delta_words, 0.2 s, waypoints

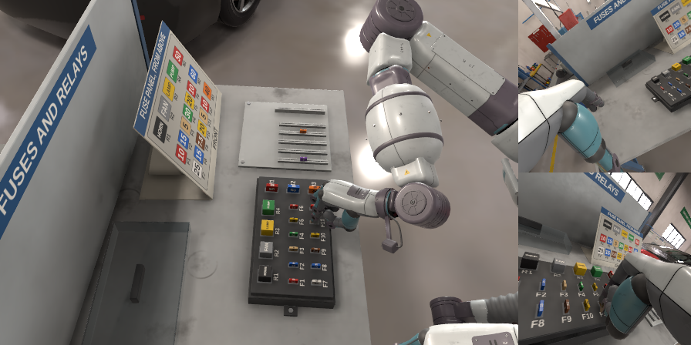R 153 838 545, -33 94 12, -74 -33 58, 0, tips 30 55 100, 25 65 155, 8 54 93. L 247 616 154, 0 100 0, 100 0 -4, 119, tips 22 14 152, 30 -130 154, 6 -130 154. Camera 905, 1 77 63, 100 -1 0

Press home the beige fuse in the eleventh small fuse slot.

R left 1 up 5 away 4 tipright 1t501500501i501493498m500500500 L left 3 down 1 away 1 tipaway 0
